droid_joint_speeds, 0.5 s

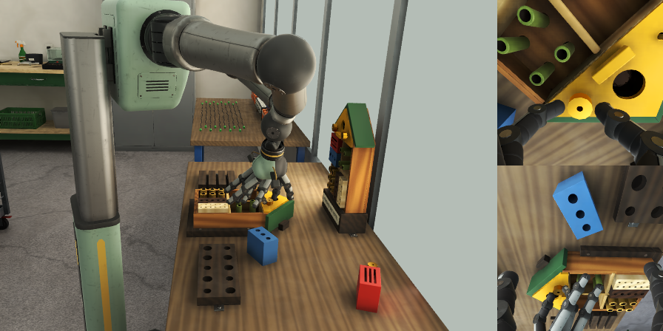R joints 92 79 -123 138 -51 -15 -28, 313 -251 182, 7 30 -95, -97 23 0, 126, tips 0 -75 145, 23 103 129, 0 74 147, -23 103 129. L joints 74 -6 -105 79 -73 -10 18, 411 -104 102, -4 -2 -100, 92 39 -5, 31, tips 0 25 145, 23 -99 132, 0 -24 146, -23 -100 131. Torso joints 902. Base. Camera -209 -1212 659, 41 85 -33, 90 -43 4

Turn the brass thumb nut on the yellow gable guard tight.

[0.00, 0.00, 0.00, 0.00, 0.00, 0.00, 0.00, 0.00, 0.000, 0.000, 0.000, 0.000, 0.000, 0.000, 0.000, 0.000, 0.000, 0.000, 0.000, 0.000, -0.05, 0.04, 0.04, 0.05, 0.01, -0.10, 1.10, 0.76, 0.000, 0.000, 0.000, 0.000, 0.000, 0.000, 0.000, 0.000, 0.000, 0.000, 0.000, 0.000, 0.000, 0.000, 0.000, 0.000]
